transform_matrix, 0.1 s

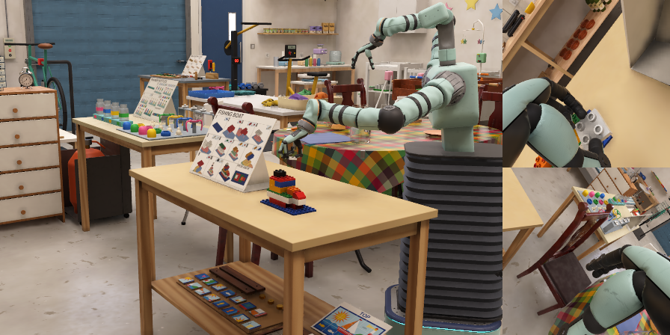R 372 -311 434, 0 0 -100, 91 -42 0, 81, tips 13 -10 103, 18 89 104, 3 90 105. L 595 376 132, 0 0 -100, -80 -60 0, 17, tips 14 -17 91, 14 -57 92, 5 -37 55. Base. Camera 290 2505 563, 20 -96 -21, -98 -21 0
right matrix: 0.424 0.906 -0.001 0.372 0.906 -0.424 0.000 -0.311 -0.001 0.000 -1.000 0.434; gripper: 0.081; thumb: 0.013 -0.010 0.103; index: 0.018 0.089 0.104; middle: 0.003 0.090 0.105
left matrix: 0.599 -0.801 -0.003 0.595 -0.801 -0.599 -0.002 0.376 0.000 0.003 -1.000 0.132; gripper: 0.017; thumb: 0.014 -0.017 0.091; index: 0.014 -0.057 0.092; middle: 0.005 -0.037 0.055
base: 0.000 0.000 0.000

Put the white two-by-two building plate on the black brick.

right matrix: 0.424 0.906 0.000 0.372 0.906 -0.424 0.000 -0.311 0.000 0.000 -1.000 0.434
left matrix: 0.654 -0.757 -0.002 0.603 -0.757 -0.654 -0.004 0.428 0.001 0.004 -1.000 0.138; gripper: 0.014; thumb: 0.013 -0.018 0.090; index: 0.014 -0.054 0.090
